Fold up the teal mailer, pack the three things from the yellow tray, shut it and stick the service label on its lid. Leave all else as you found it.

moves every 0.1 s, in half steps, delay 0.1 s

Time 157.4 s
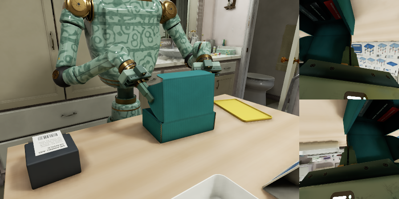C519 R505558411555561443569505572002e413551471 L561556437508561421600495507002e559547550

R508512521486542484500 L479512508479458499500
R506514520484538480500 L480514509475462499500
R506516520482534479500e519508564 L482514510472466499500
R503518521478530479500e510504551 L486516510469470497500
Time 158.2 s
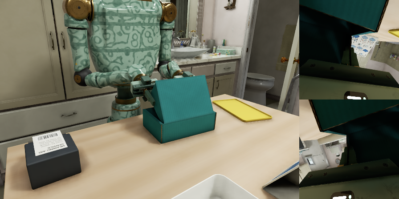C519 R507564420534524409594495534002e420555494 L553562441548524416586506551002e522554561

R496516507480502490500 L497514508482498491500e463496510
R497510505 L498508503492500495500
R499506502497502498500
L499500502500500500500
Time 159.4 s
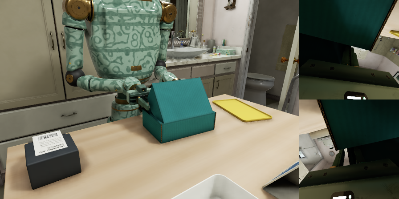C519 R504567420545510411589501545030e410554489 L552565442550511414586507551002e517554562

R486496526
R475494548
R468494563
R471492557 L500498500
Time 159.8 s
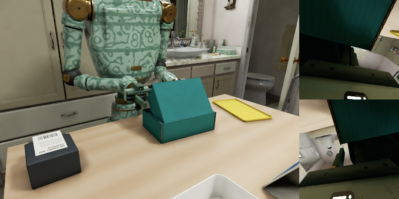C519 R500566428546510412588502547030e404553495 L553565442550511414586507551002e517554562

R477494537
R470492510500500500500e468492501
R458488488501498503500
R450478471506486513500
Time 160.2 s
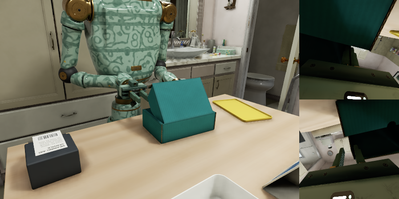C519 R493564433547511412588503547030e397551496 L553565442550511414586507551002e517554562

R450468466512472522504
R470460472517460529500e411448393
R494456480519450538506e429432354
R507456485521444542500e448410326
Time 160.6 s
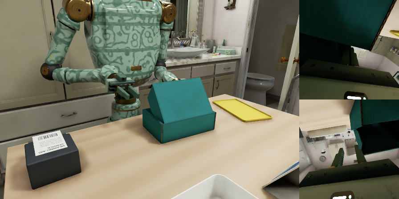C519 R486558427561527426575511566038e380540475 L552565442550511414586507551002e517554562

R509458489523444543500e467388326
R506462490522444544503e488380346
R509460489522446544500
R512462489523448543506
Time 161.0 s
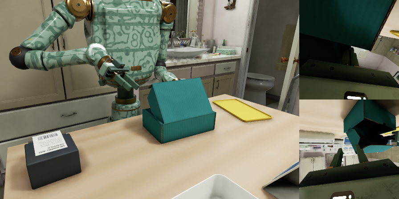C519 R488549425571557459538518591041e377517444 L553565442550511414586507551002e517554562

R538464496525444544500
R567466509526440545507
R595468522527436547500
R611470529528434550504
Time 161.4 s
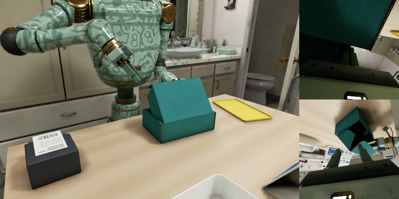C519 R500541425554584503488504599054e399507425 L552565442550511414586507551002e517554562

R616482537524442545500
R609504540517456534500
R588532536511474521500
R561554527505490508500
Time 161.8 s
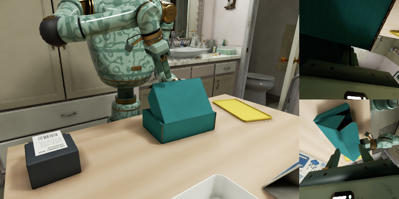C519 R521541432526593528458485590058e437500421 L553565442550511414586507551002e517554562

R533558516502498501500
R510544506 L499498502499500502518
R502526501 L502498501500506496500
L507498504504516486513
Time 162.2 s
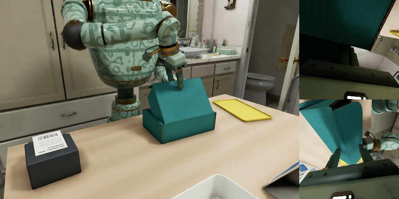C519 R527550435523593530456483588058e442505424 L553565442550511414586507551020e518554562

L508498505507518485500
R499504502 L505500503505512492500
L496500510
L489496521
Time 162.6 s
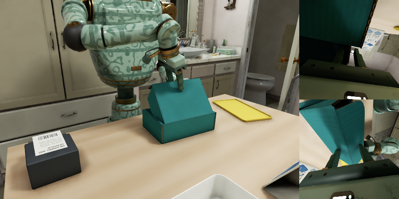C519 R527551435523593529456483588058e442505424 L554565443542511410591498542030e526554566

L482494540
L475492560
L472492563
L478492550498500499500e485486547
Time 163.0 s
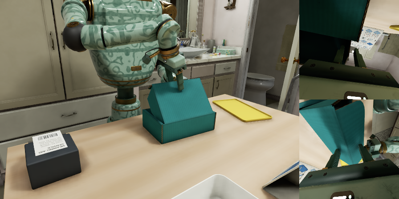C519 R527551435524593529456483588058e442505424 L549564454542511410591498542030e521551576

R497502501 L499494532498502499500
L524498522501504498507
L538500514509512496500
L537500504520528494510
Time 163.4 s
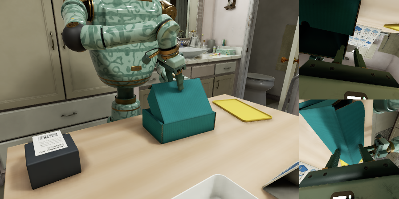C519 R527551435524593529456483588058e442505424 L551564460540512409592497540037e528549583

L529500492530542490500
L515502483536552487509
L506506480542556486500
L507508481545558485508
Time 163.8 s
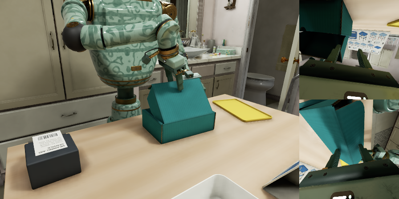C519 R527551435524593529456483588058e442505424 L555564457512530405598484507053e571536578

L511506483542554486500e639380417
L512504484539550487500e595394420
L505502484538550488508e568406418
L504502482535550489500e553410411
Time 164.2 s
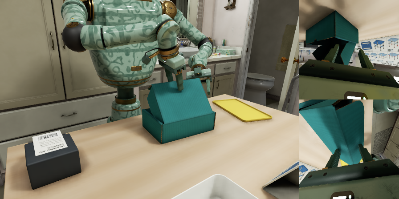C519 R527551435524593529456483588058e442505424 L557565453480559422589479461069e594514562

L504502482535550489508e537422407
L507502478539552487500
L502500478542556486507
L496504476540554489500
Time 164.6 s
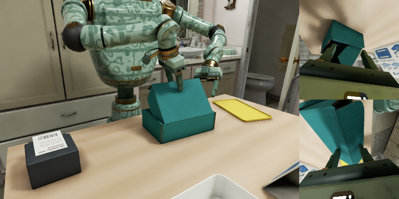C519 R527551435524593529456483588058e442506424 L559566449463580452567487426084e599501542

L492510479534548491500
L489514484523534493500
L487518490514518497500
L490516496507506497500
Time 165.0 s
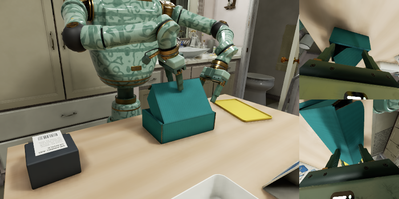C519 R527551435524593530456483588058e442506424 L557568446458588477546499411084e594500526

L496506500501502498500
hold
hold
L495506497
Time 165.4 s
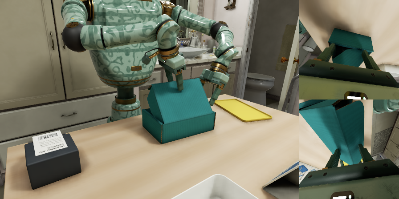C519 R527551435524593530456483588058e442506424 L556570445458588479544500410084e593501525

L492514495500498500500
L492522497
R499502502496500500500 L497522501
R495512504478500491500 L499514502
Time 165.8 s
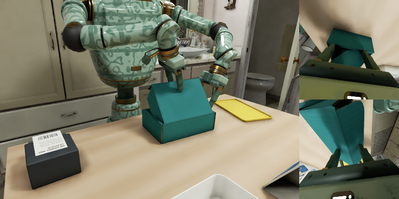C519 R527551435524593529456483588058e442506424 L555573444458588479545500411084e592503524

R490522508460500482490
R489530510453500478492e453542511
R491532511455500477493
R493534512459500479500
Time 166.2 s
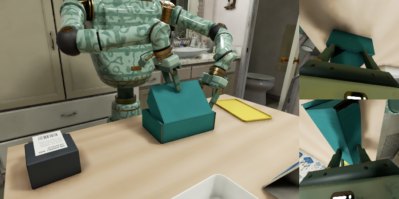C519 R525557437538593500456518588045e433513425 L555574444458588479545500411084e592503524

R494534513461500480494
R494534513466500483500
R494534513471500486500
R495532511476500490500
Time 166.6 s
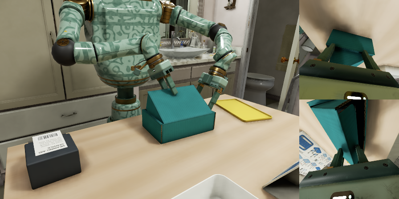C519 R524563439548585479460543581040e428521430 L555574445458588479544500410084e592503524

R495530511484500492500
R495526508
R496520507498500499503
R497512505
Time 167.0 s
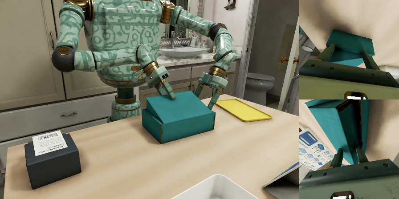C519 R523568441553580470462553576040e426526433 L555574445458588479544500410084e592503524

hold
R500500500500500500497
hold
hold
